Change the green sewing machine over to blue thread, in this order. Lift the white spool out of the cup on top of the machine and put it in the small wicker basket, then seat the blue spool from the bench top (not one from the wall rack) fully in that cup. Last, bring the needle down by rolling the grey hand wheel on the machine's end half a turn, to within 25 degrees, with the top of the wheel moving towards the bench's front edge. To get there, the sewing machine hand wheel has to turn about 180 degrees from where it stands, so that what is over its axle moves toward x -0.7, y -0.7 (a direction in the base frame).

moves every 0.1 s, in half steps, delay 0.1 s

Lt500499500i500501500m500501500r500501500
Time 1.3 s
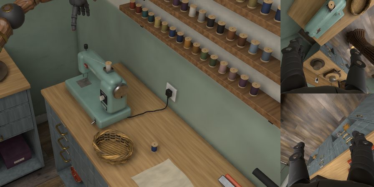C540 R496775324500600500517500598126t500425645i523574647m500574647r477574647e417745337 L439699610500600500483500401126t500576645i523426647m500426647r477426647e384666549

L506500495500494497500t500491500i500509500m500509500r500509500
L514500492502484496500t500488500i500512500m500512500r500512500
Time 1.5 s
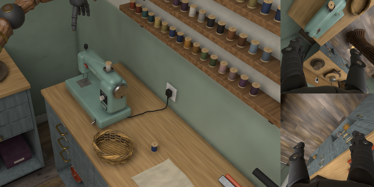C540 R497775323500600500517500598126t500425645i523574647m500574647r477574647e417745337 L440699609501600500485500401126t500573645i523429647m500429647r477429647e383666549

L523500488501474494500t500489500i500511500m500511500r500511500
L531500482501466492500t500491500i500511500m500511500r500511500
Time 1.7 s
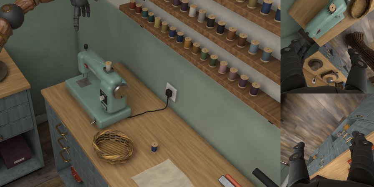C540 R496775324500600500517500598126t500425645i523574647m500574647r477574647e417745338 L442699608503600501494501400110t500565645i523437647m500437647r477437647e383666549

L537500480503462490500t500493500i500511500m500511500r500511500
L539500479502462489500t500494500i500511500m500511500r500511500
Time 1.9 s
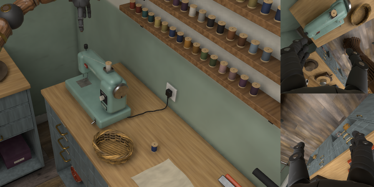C540 R496775324500600500517500599126t500425645i523574647m500574647r477574647e417745338 L446699606506600503509502400100t500561646i523444647m500444647r477444647e382667550

L539500479503460488500t500494500i500504500m500504500r500504500
L539500479503460488500t500493499i500504500m500504500r500504500
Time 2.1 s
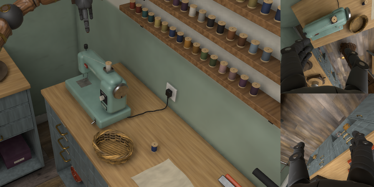C540 R497775324500600500517500599126t500425645i523574647m500574647r477574647e417745338 L451699604509599505524503403092t500558646i523449647m500449647r477449647e381668550

L539500479502460489500t500492499i500504500m500504500r500504500
L539502479502458489500t500499500i500502500m500502500r500502500
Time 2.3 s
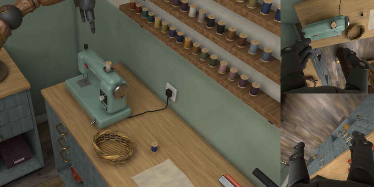C540 R496775324500600500517500599126t500425645i523574647m500574647r477574647e417745338 L455699602513599508538502408086t500554645i523450647m500450647r477450647e381668550

L541502478503458490500t500488501i500509500m500509500r500509500
L541500478502458489500t500497500i500501500m500501500r500501500
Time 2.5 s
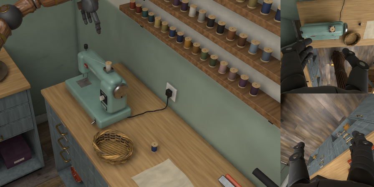C540 R496775324500600500517500599126t500425645i523574647m500574647r477574647e417745338 L460700599514598511553502415082t500552646i523452647m500452647r477452647e381667550

L541500478503458488500t500495500i500502500m500502500r500502500
L541500478503458488500t500485499i500507500m500507500r500507500
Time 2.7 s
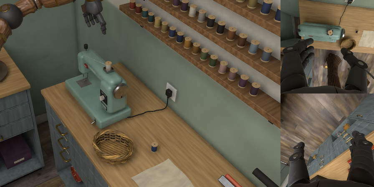C540 R497775324500600500517500599126t500425645i523574647m500574647r477574647e417745338 L464700597517598515566500425076t500548646i523454647m500454647r477454647e382666550

L536500481503464490500t500501500i500498500m500498500r500498500
L531500485501470492500
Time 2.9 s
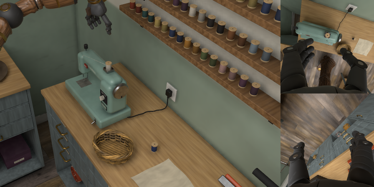C540 R496775324500600500517500599126t500425645i523574647m500574647r477574647e417745338 L469700595518597518576499435067t500542646i523457647m500457647r477457647e383664548

L523500488501478492500
L512500493501486494500t500504499
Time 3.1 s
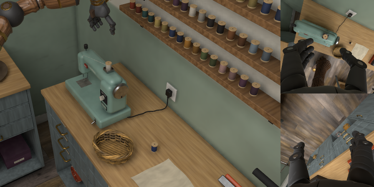C540 R497775324500600500517500599126t500425645i523574647m500574647r477574647e417745338 L472700594519596521581497442076t500547646i523453647m500453647r477453647e384663548

L505498496500492497500
L502498499
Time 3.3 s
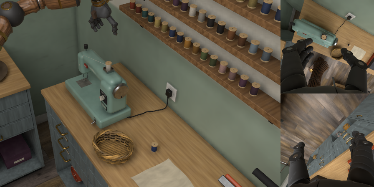C540 R497775324500600500517500599126t500425645i523574647m500574647r477574647e417745338 L472700593519596521583496445078t500549645i523453647m500453647r477453647e384663547

hold
hold
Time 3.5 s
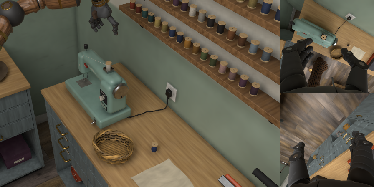C540 R496775324500600500517500599126t500425645i523574647m500574647r477574647e417745338 L472700593519596521583496445078t500549645i523453647m500453647r477453647e384662547

hold
hold
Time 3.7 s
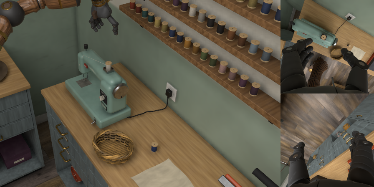C540 R497775323500600500517500598126t500425645i523574647m500574647r477574647e416745337 L473700593519596521583496445079t500549645i523452647m500452647r477452647e385662547

R497498500
L496498501
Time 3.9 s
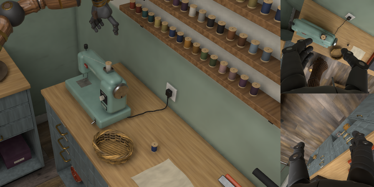C540 R496775323500600500517500598126t500425645i523574647m500574647r477574647e416745337 L473700593519596521583496445079t500549645i523452647m500452647r477452647e385662547

L497498500
hold
